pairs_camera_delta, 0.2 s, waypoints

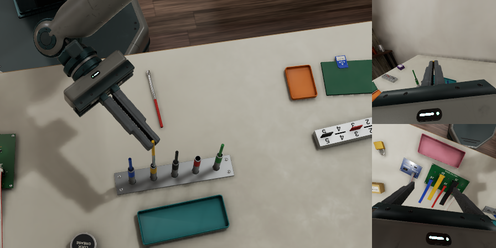R -550 30 1129, -5 37 93, 94 -30 17, 128. L -65 30 1119, 66 74 -10, -73 62 -29, 5. Camera 1258, 5 -37 -93

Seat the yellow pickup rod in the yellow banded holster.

R: position x=+0 y=+0 z=+0 rotation rx=-0.1 ry=+0.0 rz=+0.0 | L: position x=-1 y=+11 z=+25 rotation rx=+0.1 ry=+0.0 rz=+0.0 grip=-5
